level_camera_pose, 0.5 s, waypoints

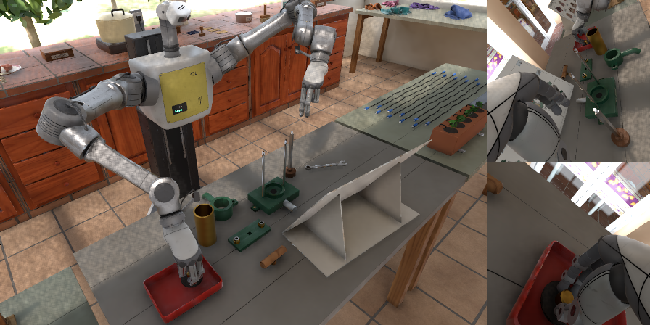R -162 740 554, -7 100 -4, 53 0 -85, 14, tips 16 35 134, 26 65 135, 6 66 135, -11 47 60. L 211 500 1064, 0 100 0, 34 0 94, 103, tips 9 10 133, 25 -111 135, 5 -106 135, -11 -43 71. Base. Camera 765, -2 57 82, 100 3 0
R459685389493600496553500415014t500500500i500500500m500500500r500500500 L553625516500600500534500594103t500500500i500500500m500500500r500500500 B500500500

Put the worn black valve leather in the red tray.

R459685389492600496553500415015t500499500i500501500m500501500r500499500 L563632513501600500519500598085t502490501i501512500m501510500
